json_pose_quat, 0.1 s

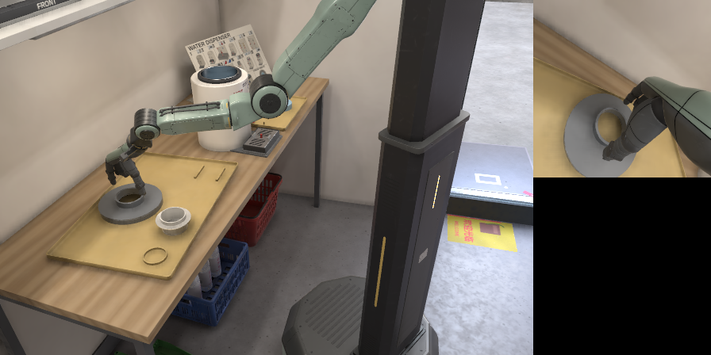R 569 514 884, 0 -1 -100, 96 27 0, 71, tips 20 -5 149, 20 117 150, 8 53 89, -13 48 80. Base. Camera -609 1018 1683, 61 -57 -55, -70 -71 -4
{"arm": {"position": [0.569, 0.514, 0.884], "rotation": [0.001, 0.605, 0.796, -0.003], "gripper": 0.071, "thumb": [0.020, -0.005, 0.149], "index": [0.020, 0.117, 0.150], "middle": [0.008, 0.053, 0.089], "ring": [-0.013, 0.048, 0.080]}, "base": [0.000, 0.000, 0.000]}

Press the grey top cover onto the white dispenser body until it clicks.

{"arm": {"position": [0.571, 0.513, 0.877], "rotation": [0.000, 0.606, 0.795, 0.000], "middle": [0.008, 0.053, 0.090]}}
